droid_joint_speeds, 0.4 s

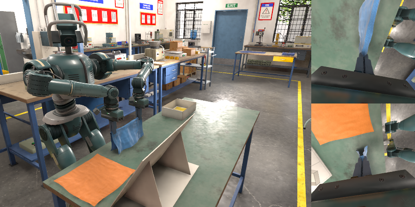R joints 99 30 -109 105 -86 74 -15, 431 -96 123, 0 0 -100, -100 3 0, 2. L joints 94 34 -103 104 91 -79 -22, 437 116 124, 0 0 -100, -100 3 0, 2. Torso joints 401. Base. Camera 1119 -814 621, -49 80 -33, 85 52 1

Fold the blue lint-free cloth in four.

[0.11, 0.06, 0.00, 0.56, -0.05, 0.00, 0.45, 0.97, 0.13, 0.22, -0.06, 0.63, -0.02, -0.01, 0.44, 0.97, 0.003, 0.000, 0.000, 0.000]
